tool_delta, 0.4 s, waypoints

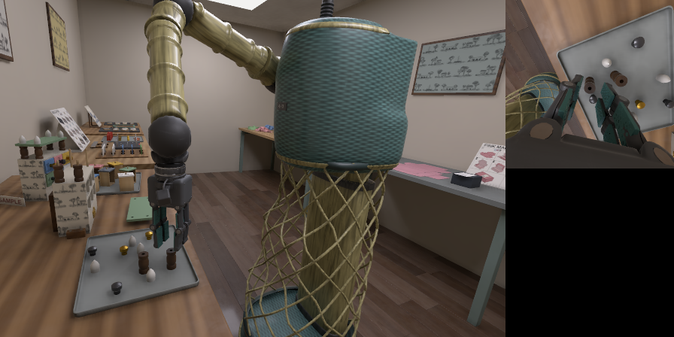R -168 311 542, 0 100 1, -98 -1 18, 34. Base. Camera 394, 2 25 97, 100 -6 0

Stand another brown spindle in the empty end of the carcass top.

R501500546 B500500500
